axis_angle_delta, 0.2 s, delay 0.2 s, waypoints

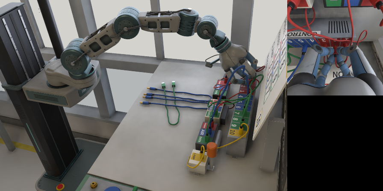R 888 83 984, 63 2 -78, 55 69 47, 7, tips 0 -17 156, 18 0 157, 0 9 153, -9 0 153. Base. Camera 938 -900 1634, -37 72 -59, 92 38 -12

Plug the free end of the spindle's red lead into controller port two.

position: 0.4 0.1 -0.4; rotation: -0.81 0.58 0.09 0.7; gripper: 0.0; thumb: 0.0 1.8 -1.0; index: -3.1 0.0 -2.0; middle: 0.0 -2.1 -1.4; ring: 2.0 0.0 -1.4
base: 0.0 0.0 0.0
